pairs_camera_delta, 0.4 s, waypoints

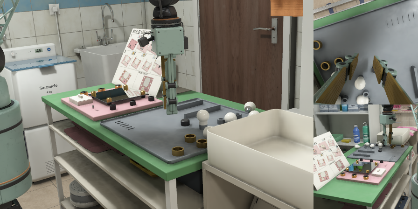R 42 -2 1218, 6 95 29, -13 -29 95, 47. Base. Camera 430, -7 -96 -27

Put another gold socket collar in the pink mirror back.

position x=+49 y=+29 z=-80 rotation rx=+0.0 ry=+18.2 rz=+4.6 | base forward=+0 left=+0 turn_left=+0.0
